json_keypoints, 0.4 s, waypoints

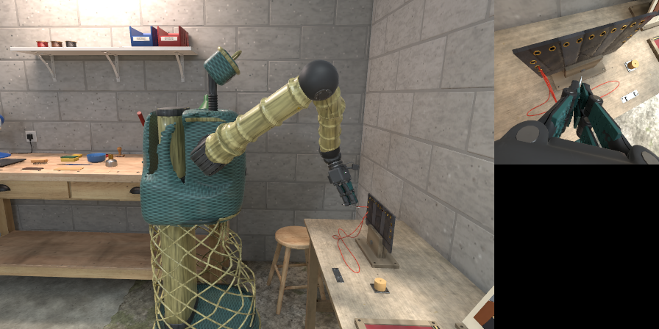R 646 -165 898, 37 -31 -88, -62 -78 1, 3. Base. Camera 265 -1426 1326, -4 98 -22, 100 4 0
{"arm": {"points": [601.4, -128.4, 1003.2, 652.7, -156.2, 897.7, 638.3, -174.1, 898.0]}, "base": [0.0, 0.0, 0.000]}

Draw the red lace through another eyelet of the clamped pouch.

{"arm": {"points": [618.9, -125.9, 1002.6, 674.3, -117.1, 896.0, 673.5, -137.4, 895.9]}}
